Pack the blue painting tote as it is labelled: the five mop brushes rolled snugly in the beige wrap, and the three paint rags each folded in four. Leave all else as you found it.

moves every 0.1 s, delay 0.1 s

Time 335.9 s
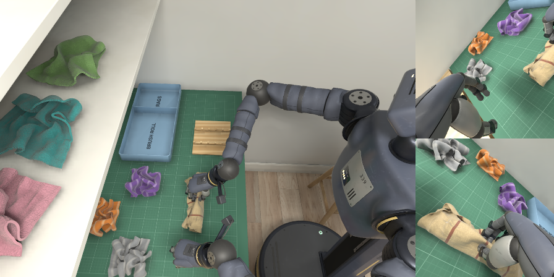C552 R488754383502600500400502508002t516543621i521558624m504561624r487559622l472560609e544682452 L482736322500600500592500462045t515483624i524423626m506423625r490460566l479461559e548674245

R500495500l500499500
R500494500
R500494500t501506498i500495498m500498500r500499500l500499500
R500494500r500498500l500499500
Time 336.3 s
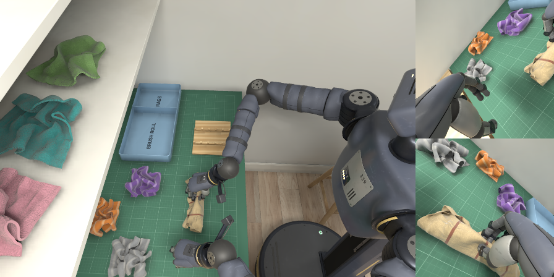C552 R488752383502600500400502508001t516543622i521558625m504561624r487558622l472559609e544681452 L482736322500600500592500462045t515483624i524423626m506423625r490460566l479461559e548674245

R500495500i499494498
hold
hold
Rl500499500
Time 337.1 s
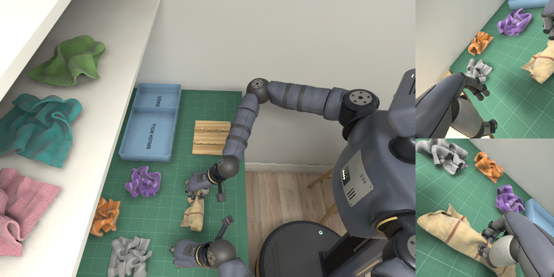C552 R488751383502600500400502508001t516543622i520558625m504560624r487556622l472557609e544680452 L482736322500600500592500462045t515483624i524423626m506423625r490460566l479461559e548674245

R500498500503500500500
R500496499506500500500
R500496498507500500500
R500496498507500499500i500494498
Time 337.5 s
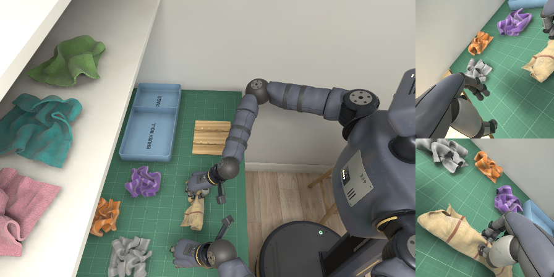C552 R488750383502600505400501508001t516543622i520558625m504560624r487556622l472557609e543680451 L482736322500600500592500462045t515483624i524423626m506423625r490460566l479461559e548674245

R500496499507500499500
R501496499507500500500
R501496499507500500500
R500496499507500499500
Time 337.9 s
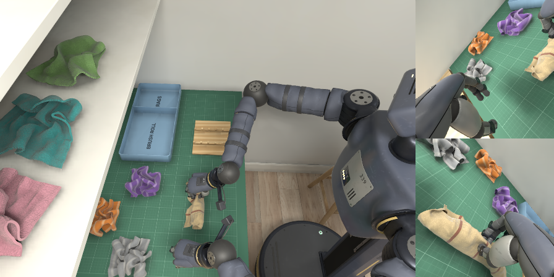C552 R488749382503599516400501508001t516543622i521558625m504560624r487556622l472557609e540678446 L482736322500600500592500462045t515483624i524423626m506423625r490460566l479461559e548674245

hold
hold
Rm500499500
hold
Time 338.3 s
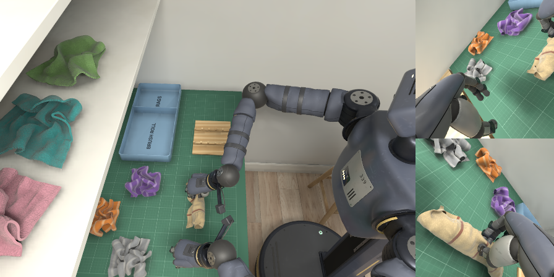C552 R488748382504598521400502508001t516543622i521558625m504559624r487556622l472557609e539677444 L482736322500600500592500462045t515483624i524423626m506423625r490460566l479461559e548674245

hold
hold
hold
hold
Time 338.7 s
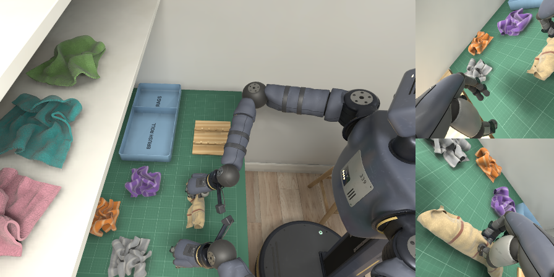C552 R488748382504598520400502508000t516543622i521558625m504559624r487556622l472557609e539677444 L482736322500600500592500462045t515483624i524423626m506423625r490460566l479461559e548674245

Rt501507498
hold
Rr500499500
Ri500493498
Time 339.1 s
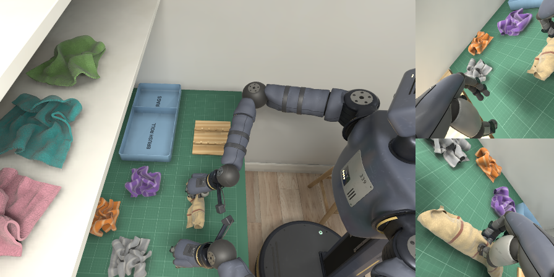C552 R488748382504598520400502508000t516544622i521558625m504559624r487556622l472557609e539677444 L482736322500600500592500462045t515483624i524423626m506423625r490460566l479461559e548674245

Rm500499499l500499500
R500499500501500500500
R500498500503500500500m500498500
R500496499506500500500
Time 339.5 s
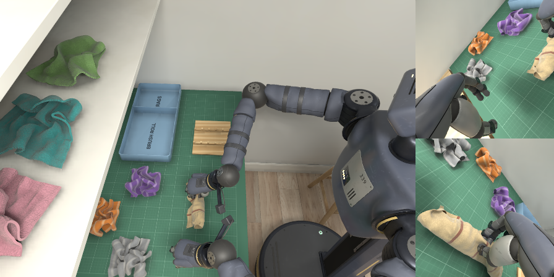C552 R488748383504598522400502508000t516543622i521558625m504559624r487555622l472557609e539677444 L482736322500600500592500462045t515483624i524423626m506423625r490460566l479461559e548674245

R500495499508500500500e494493487
R500495499508499500500t501508497i499492498r500499500e494491487
R500495500508499499500
R500496500507500499500l500499500
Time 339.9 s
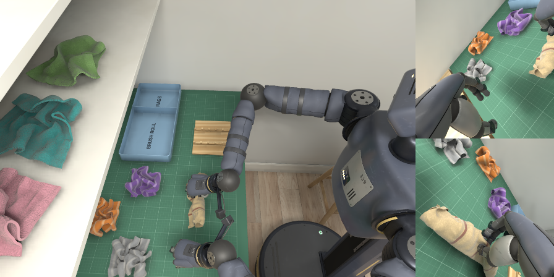C552 R488746383504595532400501508000t516543622i521558625m504558625r487555622l472557609e537675439 L482736322500600500592500462045t515483624i524423626m506423625r490460566l479461559e548674245

R500497500505500500500m500498499r500499500
R501498499502500500500t501509497i500492497
R500499500
hold
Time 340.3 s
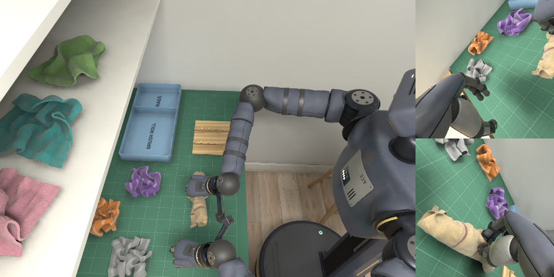C552 R488745383505593538400502508000t516543623i521558625m504558624r487554622l472556609e536674436 L482736322500600500592500462045t515483624i524423626m506423625r490460566l479461559e548674245

hold
hold
hold
hold
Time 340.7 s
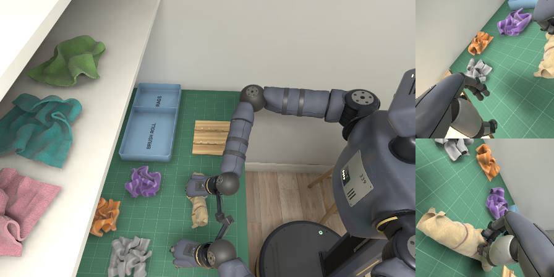C552 R488745383505593537400502508000t516543623i521558625m504558624r487554622l472556609e536674436 L482736322500600500592500462045t515483624i524423626m506423625r490460566l479461559e548674245

hold
hold
hold
hold
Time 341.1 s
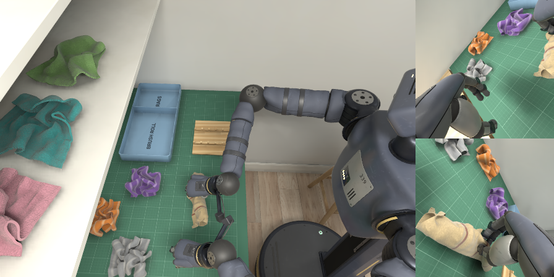C552 R488745383505593537400502508000t516543623i521558625m504558624r487554622l472556609e536674436 L482736322500600500592500462045t515483624i524423626m506423625r490460566l479461559e548674245

hold
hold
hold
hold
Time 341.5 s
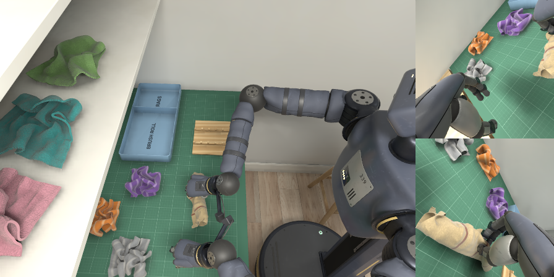C552 R488745383505593537400502508000t516543623i521558625m504558624r487554622l472556609e536674436 L482736322500600500592500462045t515483624i524423626m506423625r490460566l479461559e548674245

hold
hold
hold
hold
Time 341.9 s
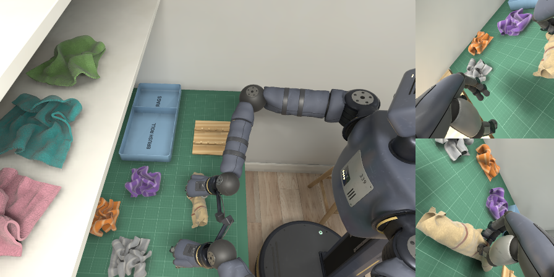C552 R488745383505593537400502508000t516543623i521558625m504558624r487554622l472556609e536674436 L482736322500600500592500462045t515483624i524423626m506423625r490460566l479461559e548674245

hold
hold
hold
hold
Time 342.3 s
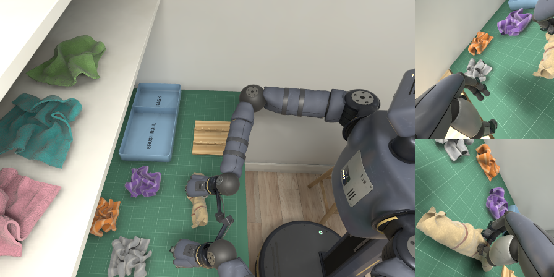C552 R488745383505593537400502508000t516543623i521558625m504558624r487554622l472556609e536674436 L482736322500600500592500462045t515483624i524423626m506423625r490460566l479461559e548674245

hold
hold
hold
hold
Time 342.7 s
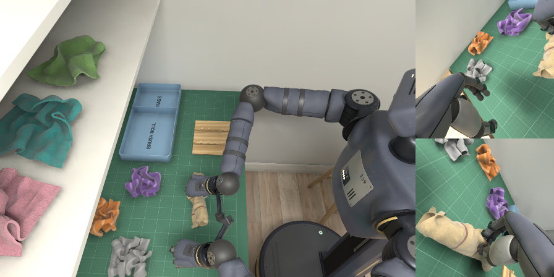C552 R488745383505593537400502508000t516543623i521558625m504558624r487554622l472556609e536674436 L482736322500600500592500462045t515483624i524423626m506423625r490460566l479461559e548674245

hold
R501502500496500500500
R501504501492500501500
R501505501490500501500
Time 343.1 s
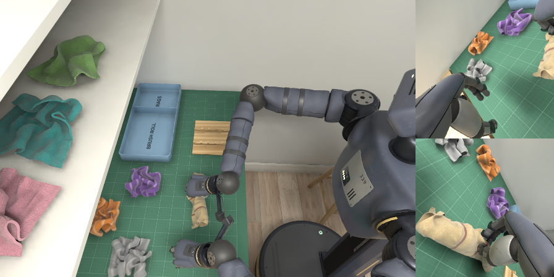C552 R488746383504594534400502508000t516543623i521558625m504558624r487554622l472556609e536674437 L482736322500600500592500462045t515483624i524423626m506423625r490460566l479461559e548674245

R501505501490500501500
R501505501490500501500
R501504501490500501500
R501504501491500500500
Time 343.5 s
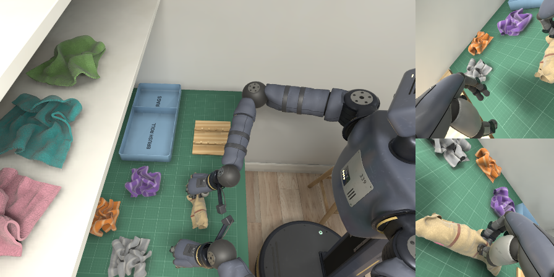C552 R488748383503598520400501508000t516543623i521558625m504558624r487554622l472556609e539677444 L482736322500600500592500462045t515483624i524423626m506423625r490460566l479461559e548674245

R502505501492500500500
R501506501493501501500
R501506501495501501500
R501506500495500500500
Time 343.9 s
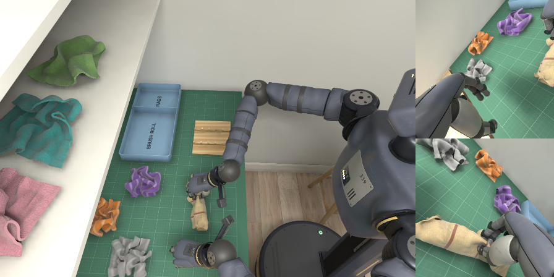C552 R489750383502600508400501509000t516543623i521558625m504557624r487554622l472556609e542679449 L482736322500600500592500462045t515483624i524423626m506423625r490460566l479461559e548674245

R501506500495500500500
R501506501495500501500
R501505501496500501500
R501503501
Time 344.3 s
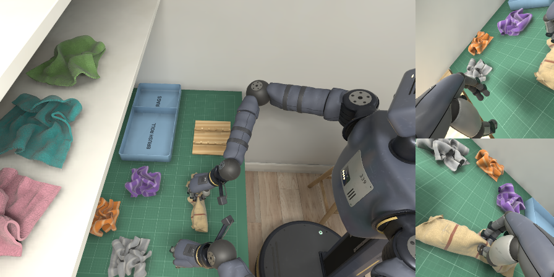C552 R489753382501600501400501508000t516543623i521558625m504557624r487554622l472556609e544682452 L482736322500600500592500462045t515483624i524423626m506423625r490460566l479461559e548674245

R500502501499500500500
R500501500e499496500
Re499496500
hold
